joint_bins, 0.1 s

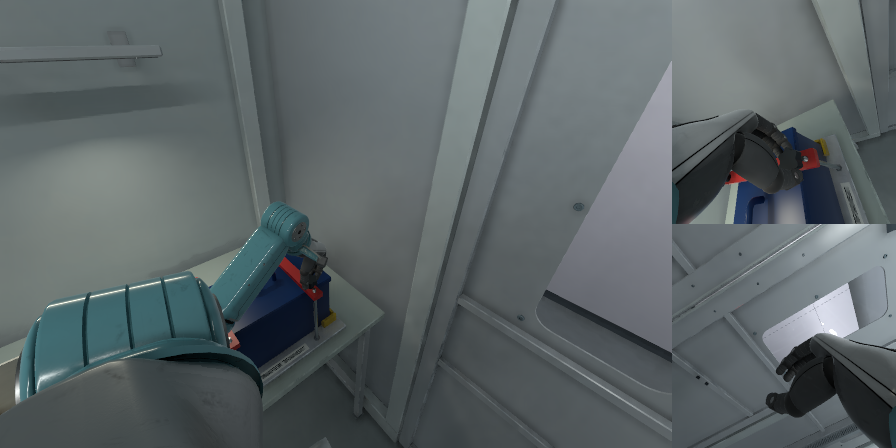R joints -12 30 23 131 16 -57 5, 432 -444 1027, 43 -31 -85, 89 -2 46, 30, tips 15 24 124, 21 69 125, 4 69 125. L joints -5 33 38 115 27 -94 11, 325 548 959, -15 0 -99, -83 -54 13, 28, tips 16 -24 124, 21 -67 125, 4 -66 125. Torso joints 383. Base. Head 57 33. Camera 93 75 1460, 46 70 -54, 84 -54 0

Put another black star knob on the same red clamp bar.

128 128 128 128 128 128 128 79 128 128 128 128 128 128 128 128 128 129 128 127 129 127 127 129 36 128 128 128 128 128 128 128 128 128 128 128 128 128 128 128
